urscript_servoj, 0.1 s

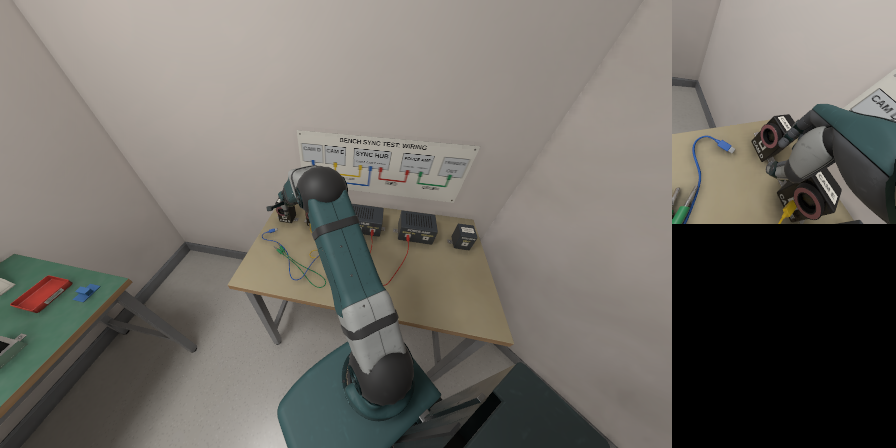R joints 8 46 85 3 6, 761 -82 158, 16 4 -99, 96 -22 15, 16, tips 15 25 125, 16 68 125, 6 44 74. Torso joints 635. Base. Head -32 44. Camera 9 129 810, 60 -38 -70, -54 -84 0
servoj([0.1423, 0.7945, 1.4918, 0.0559, 0.1064])
rq_move(213)
set_thumb([0.015, 0.025, 0.125])
set_index([0.016, 0.068, 0.125])
set_middle([0.006, 0.044, 0.074])
set_torso([0.635])
set_base([0.000, 0.000, 0.0000])
set_head([-0.5645, 0.7756])

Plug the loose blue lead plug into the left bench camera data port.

servoj([0.0944, 0.9629, 1.3162, 0.0517, 0.1123])
set_index([0.015, 0.068, 0.125])
